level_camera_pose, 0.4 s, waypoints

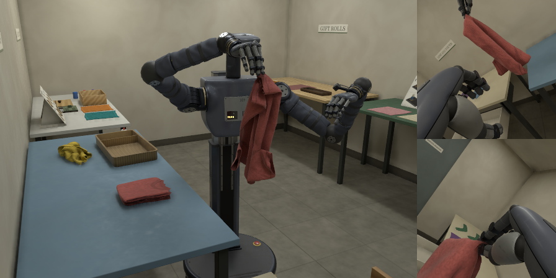R 159 141 1163, 25 76 -60, 30 -65 -70, 0, tips 16 38 125, 22 52 126, 5 52 127, -12 47 122, -28 49 109. L 494 361 1426, -39 85 -35, 64 53 56, 60, tips 15 -9 124, 21 -84 126, 4 -85 125, -12 -85 121, -26 -83 111. Base. Camera 724, 0 30 96, 100 1 0
R540535541525576440530435430000t500500500i500500500m500500500r500500500l500500500 L624590606461585465564553556060t500500500i500500500m500500500r500500500l500500500 B500500500

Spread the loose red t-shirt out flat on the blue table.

R540536540525577441530436430000t505542476i497475488m501485492r500501500 L624591606461585465564552556060i500499500l499497498 B604500500
